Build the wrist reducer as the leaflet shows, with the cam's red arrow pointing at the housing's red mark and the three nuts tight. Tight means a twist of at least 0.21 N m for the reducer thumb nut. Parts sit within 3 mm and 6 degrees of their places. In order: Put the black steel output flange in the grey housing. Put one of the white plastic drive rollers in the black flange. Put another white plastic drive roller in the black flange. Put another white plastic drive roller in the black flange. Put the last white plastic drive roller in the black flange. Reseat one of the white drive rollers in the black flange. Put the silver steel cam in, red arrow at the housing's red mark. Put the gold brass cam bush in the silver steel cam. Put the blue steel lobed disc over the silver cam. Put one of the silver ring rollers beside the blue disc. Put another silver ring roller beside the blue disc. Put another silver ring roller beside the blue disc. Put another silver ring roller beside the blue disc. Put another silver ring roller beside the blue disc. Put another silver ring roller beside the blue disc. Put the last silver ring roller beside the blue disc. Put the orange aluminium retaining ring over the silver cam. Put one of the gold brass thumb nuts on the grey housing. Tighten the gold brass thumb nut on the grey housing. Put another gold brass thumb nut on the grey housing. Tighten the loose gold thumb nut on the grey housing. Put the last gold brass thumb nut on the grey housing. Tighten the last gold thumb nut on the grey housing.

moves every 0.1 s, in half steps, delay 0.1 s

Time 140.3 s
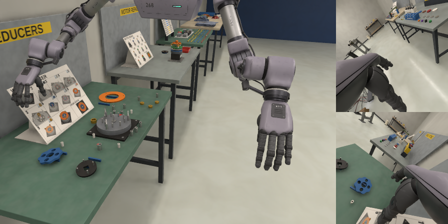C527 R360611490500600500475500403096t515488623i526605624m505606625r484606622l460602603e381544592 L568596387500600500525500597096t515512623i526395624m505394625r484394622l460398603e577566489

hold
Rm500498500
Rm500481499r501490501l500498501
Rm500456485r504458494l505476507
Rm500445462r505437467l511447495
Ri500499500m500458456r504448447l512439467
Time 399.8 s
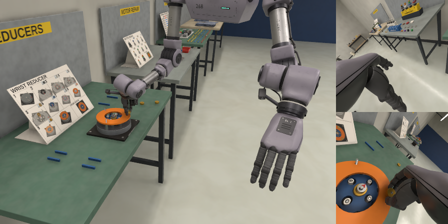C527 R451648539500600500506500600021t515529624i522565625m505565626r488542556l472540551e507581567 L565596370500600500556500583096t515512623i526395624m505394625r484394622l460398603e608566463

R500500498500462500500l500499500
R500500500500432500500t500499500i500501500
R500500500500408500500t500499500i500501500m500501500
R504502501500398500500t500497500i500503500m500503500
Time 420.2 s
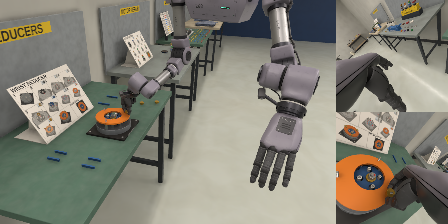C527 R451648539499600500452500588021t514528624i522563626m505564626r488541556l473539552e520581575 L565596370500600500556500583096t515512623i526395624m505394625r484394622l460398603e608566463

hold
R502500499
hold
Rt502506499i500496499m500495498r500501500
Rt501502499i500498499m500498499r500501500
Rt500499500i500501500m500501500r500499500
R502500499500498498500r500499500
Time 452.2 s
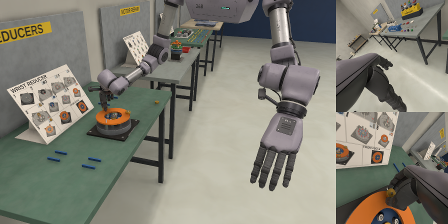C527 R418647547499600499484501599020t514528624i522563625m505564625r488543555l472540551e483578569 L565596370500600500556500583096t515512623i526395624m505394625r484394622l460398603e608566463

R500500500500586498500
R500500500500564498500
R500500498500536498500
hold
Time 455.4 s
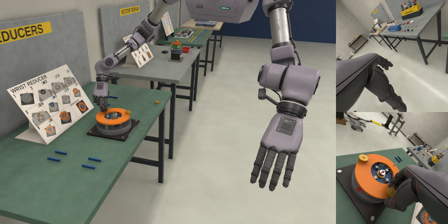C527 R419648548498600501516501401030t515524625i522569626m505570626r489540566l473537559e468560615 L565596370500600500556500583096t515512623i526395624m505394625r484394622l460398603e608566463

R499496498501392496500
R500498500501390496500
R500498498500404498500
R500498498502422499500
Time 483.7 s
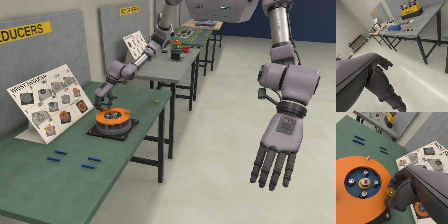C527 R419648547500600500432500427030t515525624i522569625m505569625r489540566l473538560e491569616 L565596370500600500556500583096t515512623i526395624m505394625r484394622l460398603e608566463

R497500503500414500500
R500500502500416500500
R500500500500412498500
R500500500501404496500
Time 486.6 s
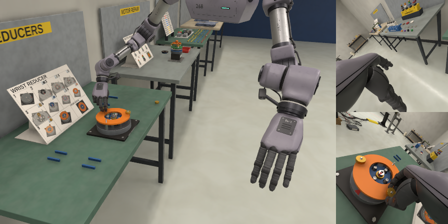C527 R419648547501600501485501401021t515529624i522565625m505565625r489540560l473538555e473561619 L565596370500600500556500583096t515512623i526395624m505394625r484394622l460398603e608566463

R500502500498584501500r500501497l500501498
R500500498499584504500
R500500498499584504500
R499502498500588502500r500501499l500501498
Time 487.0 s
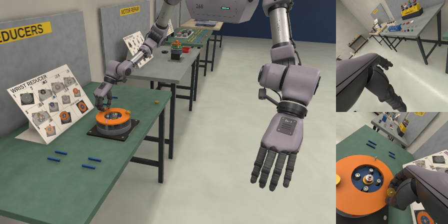C527 R419648547501600500430501429021t514529624i522565625m505565625r488541557l473538553e489568617 L565596370500600500556500583096t515512623i526395624m505394625r484394622l460398603e608566463

R498502500501596502500
R498500500501602502500
R498500500501606502500
R498500500502608500500
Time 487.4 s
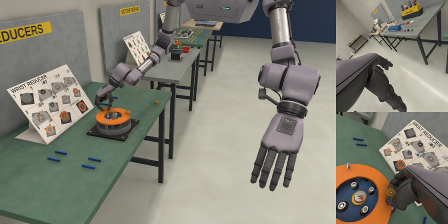C527 R419648547501600499400501495021t515529624i522564625m505565625r488542557l472539551e499576604 L565596370500600500556500583096t515512623i526395624m505394625r484394622l460398603e608566463

R498500500502610500500
R498500500504610501500
R498500500504610501500
R498500501502610500500
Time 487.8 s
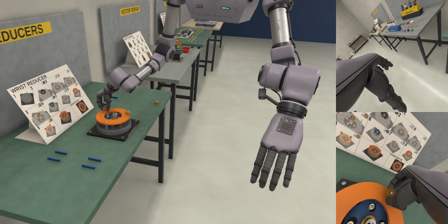C527 R419648547500600499422501563021t514529624i522564625m505565625r488542557l472539551e498580589 L565596370500600500556500583096t515512623i526395624m505394625r484394622l460398603e608566463

R498500501502608499500
R500500502502608499500
R500500502502610499500
R504500501503600497500
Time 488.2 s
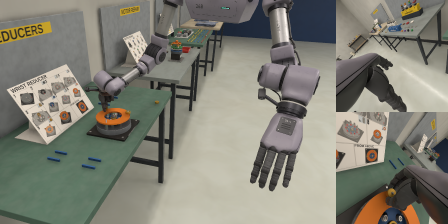C527 R418648547499600499492501600022t513529624i522563625m505569626r488542557l472539551e486578571 L565596370500600500556500583096t515512623i526395624m505394625r484394622l460398603e608566463

R504500499501578496500
R509500498501554496500
R514502493499524496500i500499500r500501499l500501499
R515502491
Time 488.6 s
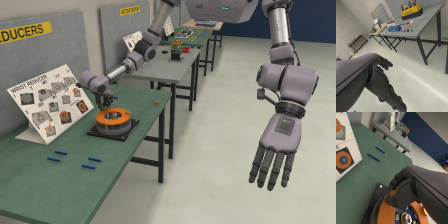C527 R416648549498600501540500592022t515530624i522561624m505573628r488542557l472539551e473573563 L564597371500600500556500583096t515512623i526395624m505394625r484394622l460398603e608566463

hold
R515504489499502496500
hold
hold
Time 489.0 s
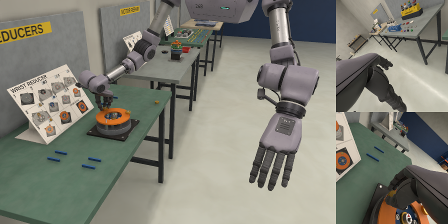C527 R416648549498600501541500591021t515530624i522560624m505573628r488543556l472540551e473573563 L564597371500600500556500583096t515512623i526395624m505394625r484394622l460398603e608566463

hold
Rt501504499i500502500m500491496r500499502l500499502
R515504489497498495500t500498500i501507501m500494497r500497506l500499504
R515504489497494495500t500494500i501509501m500497497r500498506l501498508
R515502489499484498500r500499506
R513502491499468498500t500495500m500495497r500500506
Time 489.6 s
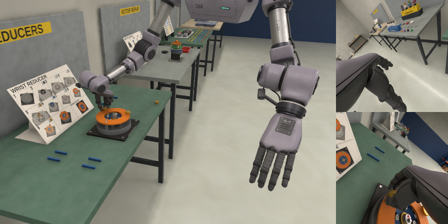C527 R417648548499600501537500593028t515527624i522567625m505572626r489541561l473538556e475574563 L564597371500600500556500583096t515512623i526395624m505394625r484394622l460398603e608566463

R503502497499438498500t500498500m500499500l500500502
R498500501500414500500i500501500
R502500500500404500500
R502502499500398500500
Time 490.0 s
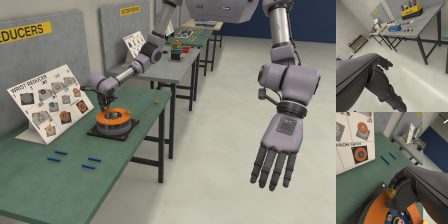C527 R418648547500600500487500599031t515524624i523570625m505570625r489540566l473538559e486579571 L565596370500600500556500583096t515512623i526395624m505394625r484394622l460398603e608566463

R500500500500400502500
R502500500500396502500
R504500501500398502500
R502500500500396502500
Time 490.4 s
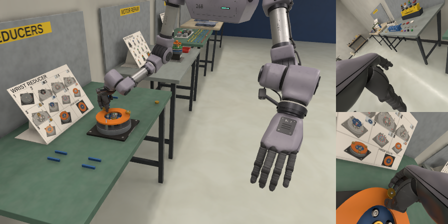C527 R419648547500600500422500563031t515524624i523570625m505570625r489540566l473538560e497580587 L565596370500600500556500583096t515512623i526395624m505394625r484394622l460398603e608566463

R502500500498398500500
R501500502498402500500
R500500502498418501500
R500500502498438501500
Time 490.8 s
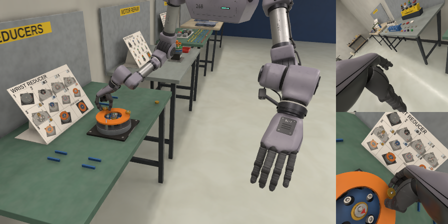C527 R419648547500600501400500495032t515524624i523571625m505570625r489540566l473538560e498576605 L565596370500600500556500583096t515512623i526395624m505394625r484394622l460398603e608566463

R500500498498466501500
R503500497498488500500i500496499
Ri500495499
Ri499494499
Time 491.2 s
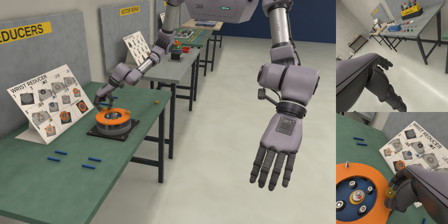C527 R418648548500600501404500473033t515524624i523574626m505570625r489540566l473538560e497574609 L564596370500600500556500583096t515512623i526395624m505394625r484394622l460398603e608566463

Rt500501500i500497499m500498500
Rt500504500i500498499m500495500
Rm500495500
R503500497500502500500t500504500i500499500m500495500
R500500500500504500500t500503500m500495500
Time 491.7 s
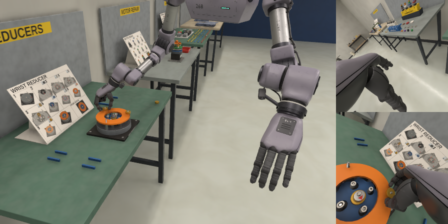C527 R419648547500600500404500473028t515526624i523572625m505566625r489540566l473538560e497574609 L565596370500600500556500583096t515512623i526395624m505394625r484394622l460398603e608566463

R500500500500506500500t500503500m500500499
R500500500500512500500t501512497i500494499m500493497r500500498l500500499
R500500500500528500500t503526491i499486497m500487494r500500497l500500497
R498500500500546500500t505536484i499481495m500480491
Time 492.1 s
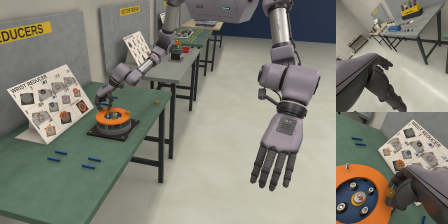C527 R419648547500600500402500482023t515529624i523570625m505565625r489541565l473538559e498575606 L565596370500600500556500583096t515512623i526395624m505394625r484394622l460398603e608566463

R499500498500558500500r500500497
R497500497500562500500t505535484i499486496m500479491r500500497l500500498
R497500497500564500500l500500498
R498498500502558500500t507535484m500480491r500500497l500500498
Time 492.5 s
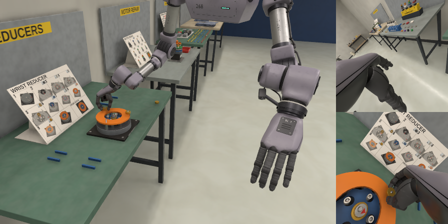C527 R419648547500600499403501524018t512531624i522565624m505563625r489541562l473538556e499579595 L565596370500600500556500583096t515512623i526395624m505394625r484394622l460398603e608566463

R498500500502536500500t509535483l500500498
hold
Rr500501497l500501498
hold
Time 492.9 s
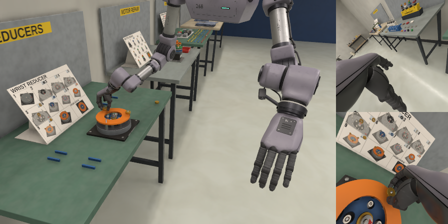C527 R419648547500600500410500544017t512531623i522565624m505562625r489541559l473538554e499580591 L565596370500600500556500583096t515512623i526395624m505394625r484394622l460398603e608566463

R497498497500504500500
R496500499500528500500t509535483i499486495r500501499l500501498
R496500499500548500500
R497498497500534500500
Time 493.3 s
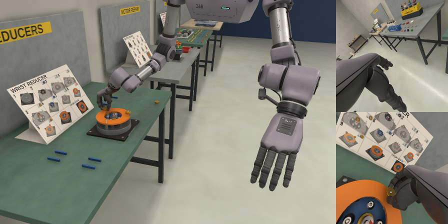C527 R419648547500600500415500552017t512532623i522565624m505562625r488542557l473539552e498580589 L565596370500600500556500583096t515512623i526395624m505394625r484394622l460398603e608566463

R497498497500512500500
hold
Rt510535483r500501499l500501500
R494498499500506502500
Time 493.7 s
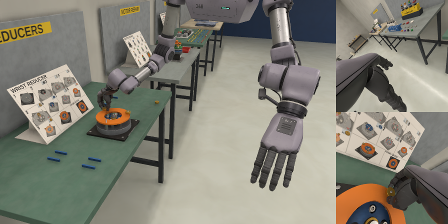C527 R419648547500600501424500564017t512532623i522565624m505562625r488542556l472540551e497580585 L565596370500600500556500583096t515512623i526395624m505394625r484394622l460398603e608566463

R494498499500528502500
R494498499500548500500
R495498497500538500500t511535483
hold
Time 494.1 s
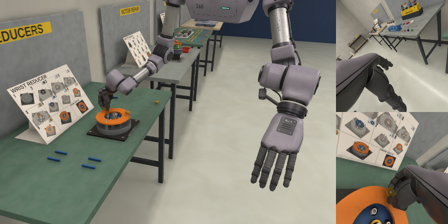C527 R419648547500600500437500577017t511532623i522565624m505562625r488543555l472541551e494580581 L565596370500600500556500583096t515512623i526395624m505394625r484394622l460398603e608566463

hold
Rt514535483
R494498499498506500500
R494498499498528500500
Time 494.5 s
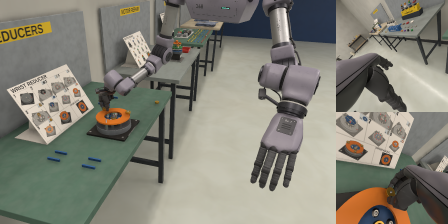C527 R419648547500600501442500581017t512532623i522565624m505562625r488543555l472541551e493580579 L565596370500600500556500583096t515512623i526395624m505394625r484394622l460398603e608566463

R494498499500548502500
R491498496500538502500
Rt513534483i498483494m500489494
Rm500492496
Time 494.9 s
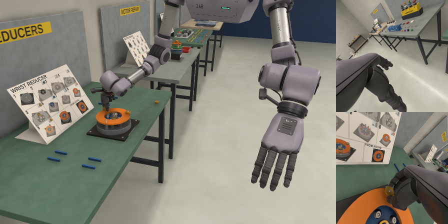C527 R420648547501600500462500592012t513534623i522566624m505555623r488543555l472541551e490580575 L565596370500600500556500583096t515512623i526395624m505394625r484394622l460398603e608566463

hold
Rt510525490i499486496m500494497
Rt503509498i500495499m500498499
Rt500499500i500501500m500501500
R484498496500498502500
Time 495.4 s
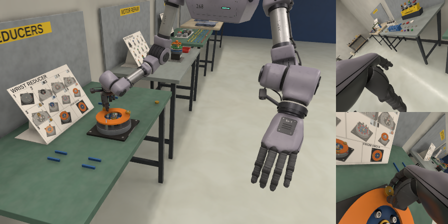C527 R420648547501600500463500593014t512533623i522567624m505556623r488543555l472541551e490580574 L565596370500600500556500583096t515512623i526395624m505394625r484394622l460398603e608566463

R487498495500492502500t501500500i500501500
R489498495500480502500t502500500i500501500m500500499
R489498495500466502500t502498500i500503500m500502500
R489498495500444502500t503494500i501506500m500509500r500499503l500499502
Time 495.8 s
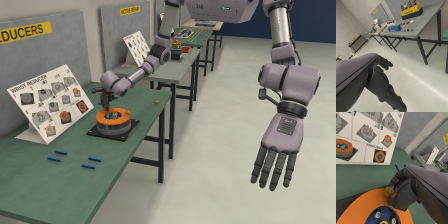C527 R420648548501600501451500587019t512530623i522569625m505558623r488543555l472541551e492580577 L565596370500600500556500583096t515512623i526395624m505394625r484394622l460398603e608566463

R491498496500426502500t504492501m500513502r500497506l501498505
R491498494498430501500t503492502i500504501m500513502r500498507l501497505
R500500500500446500500t501497501i500501501r500498506l500498506
R502500500500470500500t500500501i500499501m500501501r500499505
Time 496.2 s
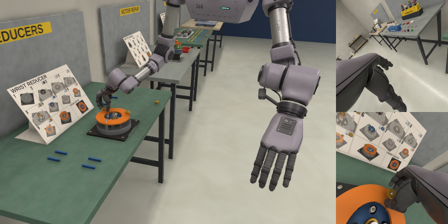C527 R419648547500600500419500558036t515522624i523575625m505571625r489541562l473538556e497580586 L565596370500600500556500583096t515512623i526395624m505394625r484394622l460398603e608566463

Ri500498500m500498500l500500503
Rt500502500i500497500
Ri500497500
Ri500497500m500499500
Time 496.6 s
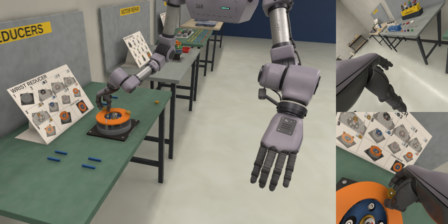C527 R419648547500600500414500551033t515524625i523572626m505570625r489540566l473538559e498580589 L565596370500600500556500583096t515512623i526395624m505394625r484394622l460398603e608566463

hold
Rt500504500i500497500m500497500
Rt500505500i499494500m500495500
R500500500500502500500
Rt500505500i499494500m500495500
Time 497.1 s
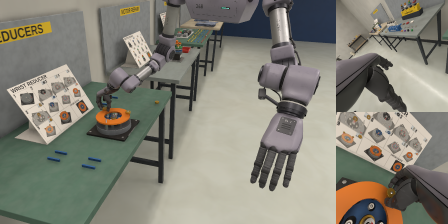C527 R419648547500600500414500551024t515527625i522567626m505567625r489540566l473538559e498580589 L565596370500600500556500583096t515512623i526395624m505394625r484394622l460398603e608566463

R500502500500504500500t499500500i500499500m500499500
R500502500500508500500t501515496i499492498m500494498r500500499l500500499
R500502500500520500500t503529489i499486495m500488495r500500497l500500497
R500500500500538500500t505539481i498481492m500482491
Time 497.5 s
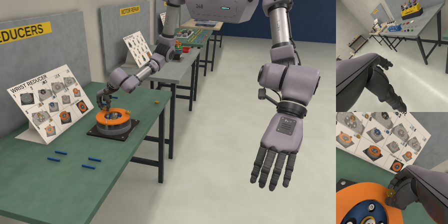C527 R419648547500600500417500555021t515529625i522564626m505565625r489540565l473538559e497580587 L565596370500600500556500583096t515512623i526395624m505394625r484394622l460398603e608566463

R500500500500554500500t506537483r500500497
R500500502500562500500t508537482i498480492m500482491r500500497l500500498
R500500502500562500500l500500498
R500500502502562500500t511537482m500483492r500500497l500500498
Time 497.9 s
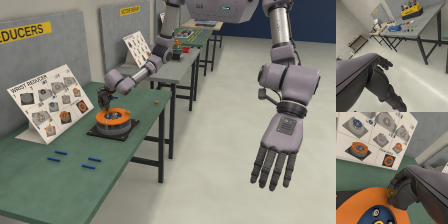C527 R419648547500600499445500583017t510531624i522563625m505564624r489540561l473538556e492580577 L565596370500600500556500583096t515512623i526395624m505394625r484394622l460398603e608566463

R500498502502548499500t513537483r500501497l500501498
R500498502500524498500
Rt515537482m500482492r500501498l500501498
hold
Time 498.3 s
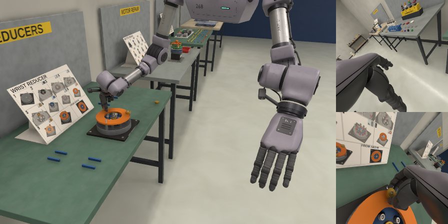C527 R418648547500600500470500595017t509531624i522563625m505564624r488541558l473538553e488579573 L565596370500600500556500583096t515512623i526395624m505394625r484394622l460398603e608566463

hold
R498500500500528500500t515538481m500483492r500501499l500501499
R498500500500552500500
R498498500500540500500
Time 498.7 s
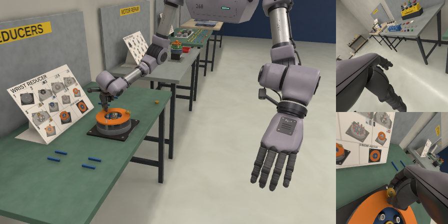C527 R419648547500600500482500598017t509531624i522563625m505563624r488542557l472539552e484578569 L565596370500600500556500583096t515512623i526395624m505394625r484394622l460398603e608566463

Rt517538481r500501499l500501499
hold
hold
Rt513530488i499484495m500487495
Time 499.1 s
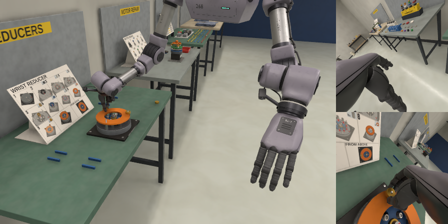C527 R419648547500600500493500600018t511531624i522563625m505563624r488543556l472540551e483578568 L565596370500600500556500583096t515512623i526395624m505394625r484394622l460398603e608566463

Rt504511497i499494498m500496498
Rt499500500i500500499m500501500
Rt500499500i500501500
R498500500
Rt502500500i500501500m500501500
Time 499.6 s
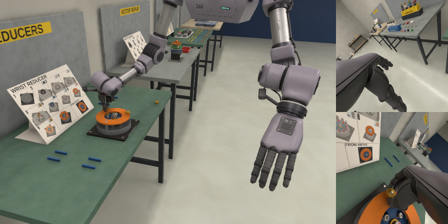C527 R419648547500600500493500600022t509528624i522565625m505565625r488543556l472540551e483577568 L565596370500600500556500583096t515512623i526395624m505394625r484394622l460398603e608566463

Rt501498500i500502500m500502500
Rt503493500i501507500m500507500r500499503l500499503
Rt504491500i501508500m500509500r500498506l501498505
Rt504494500i500505500m500506500r500498508l501497506
Rt502499500i500501500m500501500r500498506l500499505
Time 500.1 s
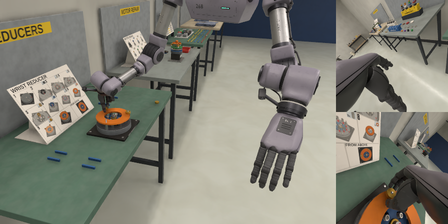C527 R418648547500600500493500600034t512522624i523571625m505571625r488542558l473539553e483577568 L565596370500600500556500583096t515512623i526395624m505394625r484394622l460398603e608566463

Ri500499500r500499504l500500504
R501496502r500500502l500500502
R510482509500498500500r500500502
R520468519500492500500
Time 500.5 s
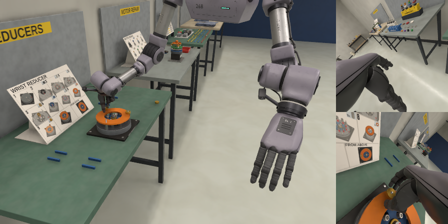C527 R418648547500600500493500600036t514521624i523572625m505572625r489540565l473538559e483577569 L565596370500600500556500583096t515512623i526395624m505394625r484394622l460398603e608566463

R543478544500482500500
R566494568500472500500l500500501
R580506578500468500500
R580510578500468500500t501500500
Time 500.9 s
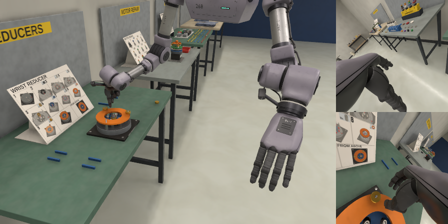C527 R427643556500600500481500598036t514521624i523572625m505572625r489540566l473538559e493580583 L565596370500600500556500583096t515512623i526395624m505394625r484394622l460398603e608566463

R578512575500468500500
R576514575500470500500
R578516577500470500500
R576516577500468500500
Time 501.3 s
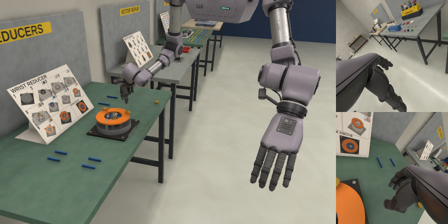C527 R444646573500600500458500591036t515521624i523572625m505572625r489540566l473538560e512577605 L565596370500600500556500583096t515512623i526395624m505394625r484394622l460398603e608566463

R578516577500468500500
R576518575500470500500
R574520574500470500500
R578522577500468500500
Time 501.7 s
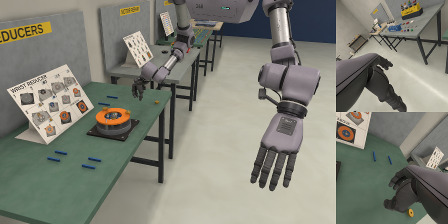C527 R463650591500600500435500576036t515521624i523572625m505572625r489540566l473538560e533562625 L565596370500600500556500583096t515512623i526395624m505394625r484394622l460398603e608566463

R576522577500470500500
R573524572498470500500
R571526571498470500500
R563528563500476500500
